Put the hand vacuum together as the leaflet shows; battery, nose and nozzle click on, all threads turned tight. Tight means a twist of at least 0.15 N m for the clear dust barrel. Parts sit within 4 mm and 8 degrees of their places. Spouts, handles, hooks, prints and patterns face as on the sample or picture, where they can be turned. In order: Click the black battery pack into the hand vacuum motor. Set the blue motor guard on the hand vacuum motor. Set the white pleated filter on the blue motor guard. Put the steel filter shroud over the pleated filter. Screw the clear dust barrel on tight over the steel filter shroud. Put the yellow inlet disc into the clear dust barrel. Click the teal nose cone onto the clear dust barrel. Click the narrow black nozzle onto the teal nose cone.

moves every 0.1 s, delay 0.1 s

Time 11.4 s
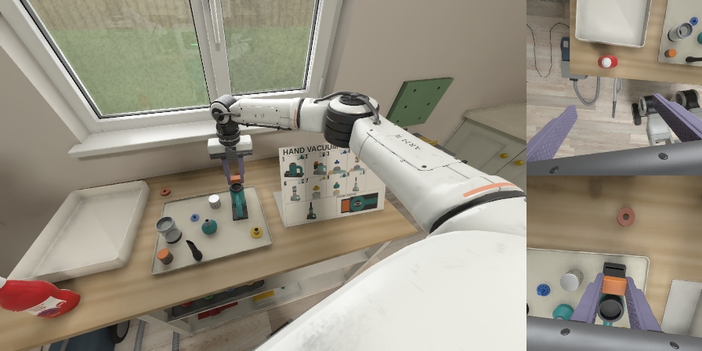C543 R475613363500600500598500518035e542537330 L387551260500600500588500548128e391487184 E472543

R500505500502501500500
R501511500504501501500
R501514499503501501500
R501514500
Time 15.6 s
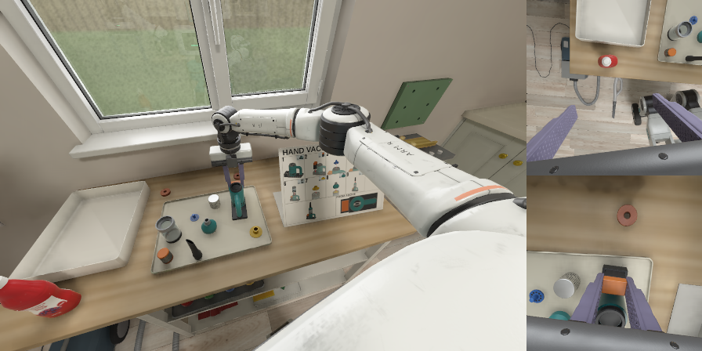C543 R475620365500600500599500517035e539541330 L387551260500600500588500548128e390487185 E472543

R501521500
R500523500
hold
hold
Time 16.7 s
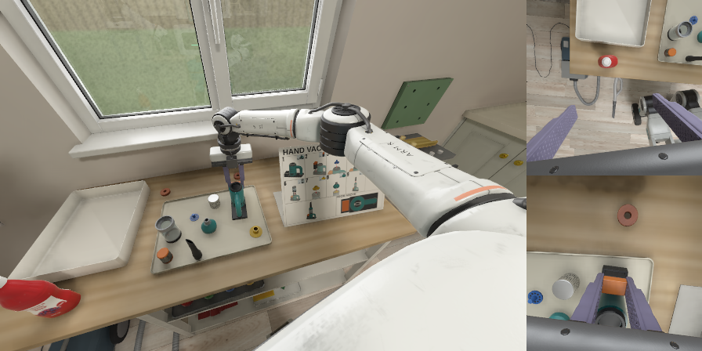C543 R475621364500600500599500517035e540541329 L387551260500600500588500548128e390487185 E472543

R501501500
hold
hold
hold
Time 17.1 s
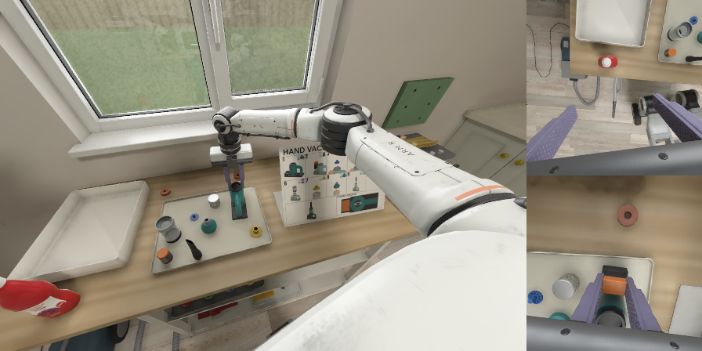C543 R475621364500600500599500517035e541541329 L387551260500600500588500548128e391487184 E472543

hold
hold
hold
R500492500
R499482500
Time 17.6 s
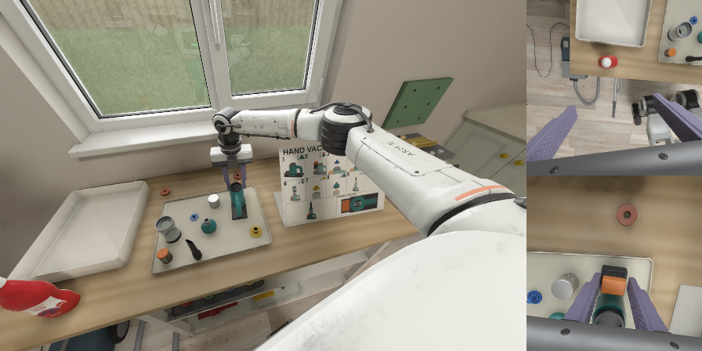C543 R475621364500600500599500517045e541541329 L387551260500600500588500548128e391487184 E472543

R498469500501499500500
R496462498502497500500
R490464493502496500500
R484473488503495500500
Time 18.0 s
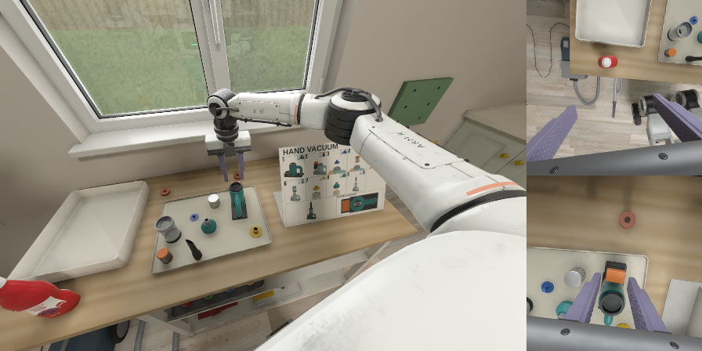C543 R474607363500600502598500520045e542535330 L387551260500600500588500548128e391487185 E472543

R474488482504493501500
R468501477504492502478
R465514474505491502500
R464522475506490502500
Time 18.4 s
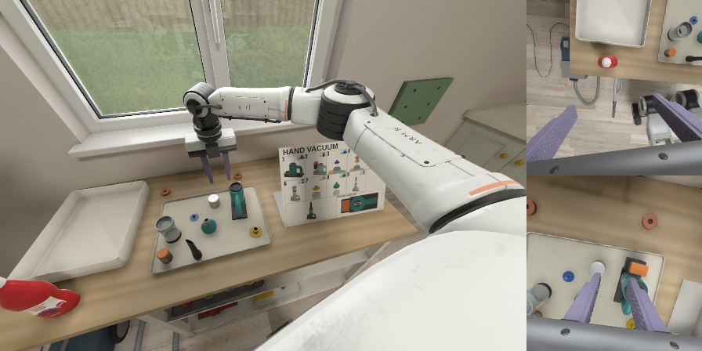C543 R462603355497600508595500530045e537532328 L387551260500600500588500548128e391487184 E472543

R465527475506490502500
R466529476505491502500
R469529478504492503500
R473527481503494503500
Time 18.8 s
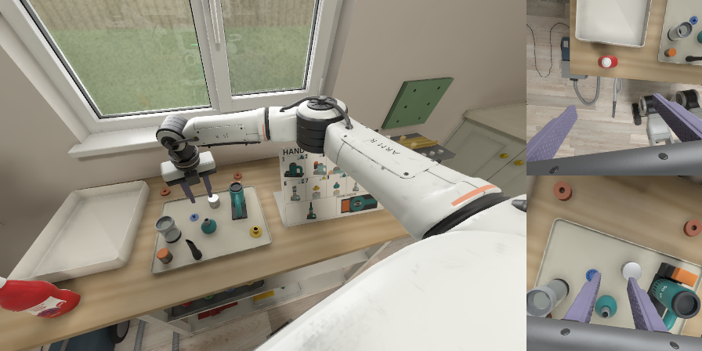C543 R447615344493599515590499544045e526537325 L387551260500600500588500548128e391487185 E472543

R481521486502496502500
R488514491502497501500
R494507496
hold
